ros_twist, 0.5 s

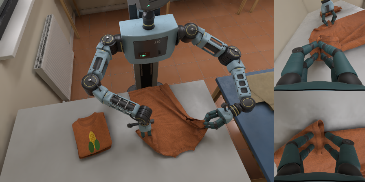R 515 -108 820, 0 0 -100, -100 -5 0, 28, tips 19 -22 131, 19 22 131, -19 22 131, -19 -22 131. L 561 219 901, 16 -92 -35, -94 -4 -32, 0, tips 19 2 131, 19 -9 132, -19 -8 133, -19 7 133. Base. Camera 829 -141 1753, -53 2 -84, 14 99 -6

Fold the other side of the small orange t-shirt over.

right_twist: {linear: {x: 0.005, y: 0.002, z: 0.000}, angular: {x: 0.00, y: 0.00, z: 0.00}}
right_gripper: {position: 0.010}
right_thumb: {thumb_x: 0.000, thumb_y: 0.011, thumb_z: 0.000}
right_index: {index_x: 0.000, index_y: -0.008, index_z: 0.000}
right_middle: {middle_x: 0.000, middle_y: -0.011, middle_z: 0.000}
right_ring: {ring_x: 0.000, ring_y: 0.011, ring_z: 0.000}
left_twist: {linear: {x: 0.000, y: 0.000, z: 0.000}, angular: {x: 0.00, y: 0.00, z: 0.00}}
left_gripper: {position: 0.000}
left_thumb: {thumb_x: 0.000, thumb_y: 0.000, thumb_z: 0.000}
left_index: {index_x: 0.000, index_y: 0.000, index_z: 0.000}
left_middle: {middle_x: 0.000, middle_y: 0.000, middle_z: 0.000}
left_ring: {ring_x: 0.000, ring_y: 0.000, ring_z: 0.000}
cmd_vel: {linear: {x: 0.000, y: 0.000}, angular: {z: 0.000}}
